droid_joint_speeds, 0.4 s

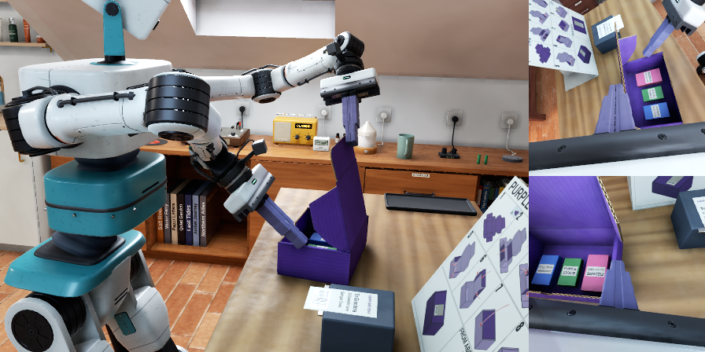R joints 103 18 -116 126 -139 78 -48, 475 -31 928, 71 9 -69, -10 -97 -23, 0. L joints 89 46 -65 81 -66 81 -64, 554 140 1107, 14 -67 -73, -96 9 -27, 0. Torso joints 351. Base. Camera 635 -1014 1350, -22 93 -28, 97 24 2

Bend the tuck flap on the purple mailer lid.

[0.00, 0.00, 0.00, 0.00, 0.00, 0.00, 0.00, 1.00, -0.17, 0.37, 0.05, 0.73, -0.12, -0.35, 0.19, 0.96, 0.000, 0.000, 0.000, 0.000]
